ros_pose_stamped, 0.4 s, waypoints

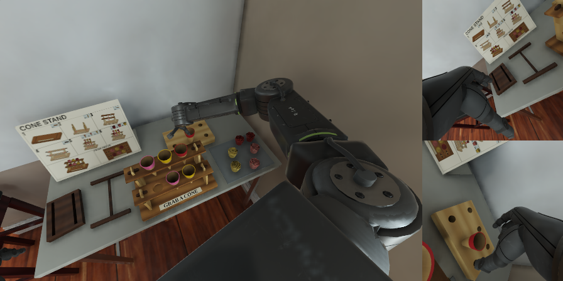R 606 -225 220, 2 -30 -95, 100 10 -1, 45, tips 12 0 104, 12 79 105, 5 36 63, -8 34 55, -18 33 50. L 377 349 262, 0 0 -100, -100 0 0, 81, tips 13 10 103, 18 -89 104, 3 -89 105, -11 -90 102, -24 -88 86. Base. Head -34 52. Camera 116 -42 773, 51 -35 -78, -57 -82 0
right_pose: {position: {x: 0.6064, y: -0.2254, z: 0.2200}, orientation: {x: 0.663, y: 0.733, z: -0.106, w: 0.111}}
right_gripper: {position: 0.0451}
right_thumb: {thumb_x: 0.0123, thumb_y: -0.0002, thumb_z: 0.1041}
right_index: {index_x: 0.0122, index_y: 0.0788, index_z: 0.1055}
right_middle: {middle_x: 0.0054, middle_y: 0.0362, middle_z: 0.0627}
right_ring: {ring_x: -0.0081, ring_y: 0.0338, ring_z: 0.0553}
right_little: {little_x: -0.0182, little_y: 0.0331, little_z: 0.0496}
left_pose: {position: {x: 0.3766, y: 0.3492, z: 0.2623}, orientation: {x: 0.707, y: -0.707, z: 0.000, w: 0.001}}
left_gripper: {position: 0.0806}
left_thumb: {thumb_x: 0.0126, thumb_y: 0.0103, thumb_z: 0.1033}
left_index: {index_x: 0.0177, index_y: -0.0890, index_z: 0.1043}
left_middle: {middle_x: 0.0034, middle_y: -0.0895, middle_z: 0.1053}
left_ring: {ring_x: -0.0106, ring_y: -0.0901, ring_z: 0.1021}
left_little: {little_x: -0.0237, little_y: -0.0878, little_z: 0.0858}
base: {forward: 0.0000, left: 0.0000, turn_left: 0.000}
head: {pan: -0.602, tilt: 0.899}

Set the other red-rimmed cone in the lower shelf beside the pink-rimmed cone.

right_pose: {position: {x: 0.6574, y: -0.2732, z: 0.1532}, orientation: {x: 0.755, y: 0.637, z: -0.122, w: 0.099}}
right_gripper: {position: 0.0458}
right_thumb: {thumb_x: 0.0123, thumb_y: -0.0010, thumb_z: 0.1041}
right_index: {index_x: 0.0123, index_y: 0.0791, index_z: 0.1054}
right_middle: {middle_x: 0.0054, middle_y: 0.0362, middle_z: 0.0628}
right_ring: {ring_x: -0.0081, ring_y: 0.0337, ring_z: 0.0553}
right_little: {little_x: -0.0180, little_y: 0.0331, little_z: 0.0491}
left_pose: {position: {x: 0.3766, y: 0.3493, z: 0.2621}, orientation: {x: 0.707, y: -0.707, z: -0.001, w: 0.001}}
base: {forward: -0.0001, left: 0.0000, turn_left: 0.000}
head: {pan: -0.599, tilt: 0.900}
